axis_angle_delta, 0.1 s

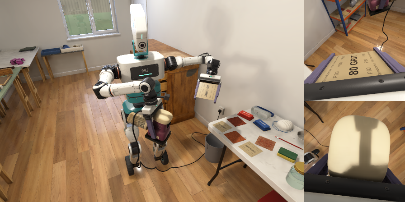R 591 -70 1061, 13 13 -98, 70 -71 -1, 98. L 468 291 1101, 54 -54 -64, -71 -71 0, 111. Base. Camera 1261 -304 1669, -82 25 -52, 32 95 -4

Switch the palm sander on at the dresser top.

right position: -0.2 0.0 0.5; rotation: -0.74 -0.66 0.13 0.3; gripper: 8.8
left position: -0.1 0.0 0.1; rotation: -0.10 -0.99 0.08 0.1; gripper: 10.0
base: -2.2 0.0 0.0
